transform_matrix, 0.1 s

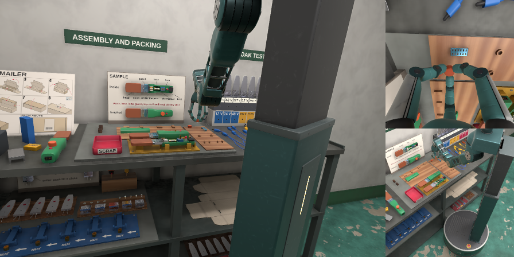R 514 -361 73, 0 0 -100, -58 81 -1, 16, tips 0 -16 151, 13 8 151, -14 8 151. Base. Camera -313 537 357, 67 -70 -27, -70 -71 8
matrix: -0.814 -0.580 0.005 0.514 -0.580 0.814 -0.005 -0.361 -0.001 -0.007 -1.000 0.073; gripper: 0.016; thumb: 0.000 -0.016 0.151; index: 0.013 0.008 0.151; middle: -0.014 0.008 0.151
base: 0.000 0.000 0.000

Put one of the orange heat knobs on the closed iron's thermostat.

matrix: -0.785 -0.619 0.003 0.495 -0.619 0.785 0.001 -0.309 -0.003 -0.001 -1.000 0.090; gripper: 0.000; thumb: 0.000 0.004 0.140; index: -0.012 -0.007 0.133; middle: 0.012 -0.008 0.132
